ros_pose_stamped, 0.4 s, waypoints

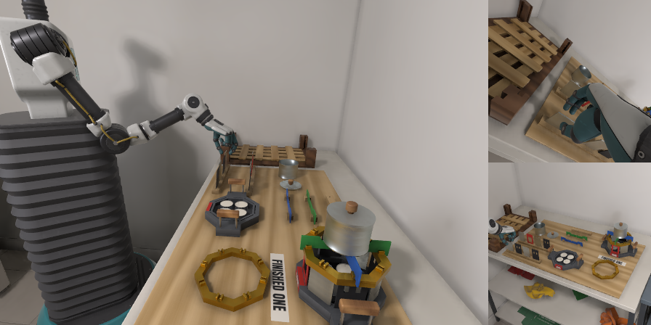R 554 -270 92, 8 -5 -100, 84 -53 10, 23, tips 15 28 124, 24 65 125, 6 66 125, -10 40 66, -21 39 60. Base. Camera 188 -1142 391, 43 83 -35, 89 -45 1
pose: {position: {x: 0.5545, y: -0.2702, z: 0.0918}, orientation: {x: 0.874, y: 0.484, z: 0.023, w: 0.043}}
gripper: {position: 0.0227}
thumb: {thumb_x: 0.0153, thumb_y: 0.0279, thumb_z: 0.1239}
index: {index_x: 0.0238, index_y: 0.0654, index_z: 0.1252}
middle: {middle_x: 0.0059, middle_y: 0.0657, middle_z: 0.1254}
ring: {ring_x: -0.0097, ring_y: 0.0397, ring_z: 0.0663}
little: {little_x: -0.0215, little_y: 0.0391, little_z: 0.0595}
base: {forward: 0.0000, left: 0.0000, turn_left: 0.000}

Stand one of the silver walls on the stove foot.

pose: {position: {x: 0.5540, y: -0.2704, z: 0.0854}, orientation: {x: 0.874, y: 0.483, z: 0.024, w: 0.042}}
gripper: {position: 0.0171}
thumb: {thumb_x: 0.0153, thumb_y: 0.0319, thumb_z: 0.1239}
index: {index_x: 0.0238, index_y: 0.0614, index_z: 0.1252}
middle: {middle_x: 0.0059, middle_y: 0.0607, middle_z: 0.1254}
ring: {ring_x: -0.0097, ring_y: 0.0397, ring_z: 0.0664}
little: {little_x: -0.0213, little_y: 0.0391, little_z: 0.0596}
base: {forward: 0.0000, left: 0.0001, turn_left: 0.000}
